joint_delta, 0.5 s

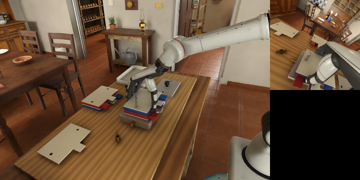R joints 1 -6 117 -2 37 -8, 598 35 98, 0 14 -99, 100 -9 -1, 114, tips 23 2 177, 29 136 179, 5 138 178, -18 140 172, -40 137 151. Torso joints 379. Base. Camera 302 627 566, 41 -75 -52, -89 -46 -5

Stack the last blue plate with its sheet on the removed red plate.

R502482446470584487485t500542498i499481502m500488500r500492501l500501500 B500500500
